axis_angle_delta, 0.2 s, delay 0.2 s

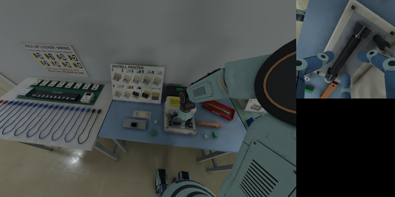R 358 33 99, 0 -8 -100, 100 -2 0, 45, tips 0 -31 147, 27 15 146, -26 15 146. Base. Camera 50 217 692, 63 6 -78, 9 -100 0

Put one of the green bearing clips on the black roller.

position: -3.2 8.1 -0.4; rotation: 1.00 0.03 -0.02 2.0; gripper: 4.3; thumb: 0.0 0.0 0.0; index: -0.1 -0.1 0.0; middle: 0.1 -0.1 0.0
base: 0.0 0.0 0.0
